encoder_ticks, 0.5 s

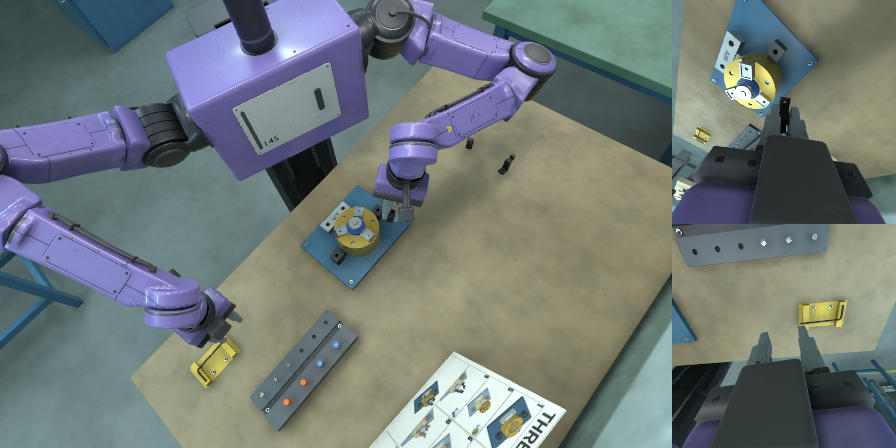R joints 162 49 6 127 -46 -66 28, 400 -311 131, 0 0 -100, 45 -89 0, 40. L joints 62 51 119 135 -58 -115 -102, 348 98 144, 1 -22 -97, 63 76 -17, 14. Torso joints 784. Base. Camera 678 -68 898, -44 6 -90, 43 89 -15
3894,2604,2117,3488,1527,1297,2371,40,2750,2625,3400,3587,1388,738,893,14,784,0,0,2048

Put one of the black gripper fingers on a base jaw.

3895,2603,2118,3488,1528,1296,2371,40,2718,2563,3345,3681,1290,783,1013,8,784,0,0,2048
